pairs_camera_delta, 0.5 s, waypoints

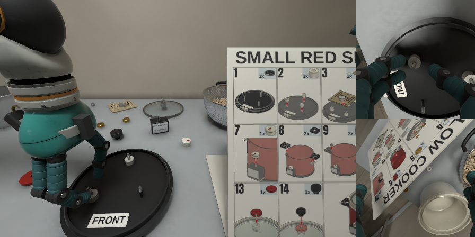R 375 -141 198, 0 88 48, -71 -34 62, 126, tips 0 -75 146, 12 74 147, -12 74 147. L -157 111 239, -1 89 45, 20 -44 87, 29, tips 0 25 146, 12 -21 147, -12 -20 146. Base. Head 0 29. Camera 272, 0 -88 -48

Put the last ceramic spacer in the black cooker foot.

R: position x=+0 y=+0 z=+0 | L: position x=+1 y=-167 z=-94 rotation rx=-0.1 ry=+0.0 rz=+0.1 grip=-3 thumb thumb_x=+0 thumb_y=-2 thumb_z=+0 index index_x=+0 index_y=+0 index_z=+0 middle middle_x=+0 middle_y=-1 middle_z=+0 | base forward=+0 left=+0 turn_left=+0.0
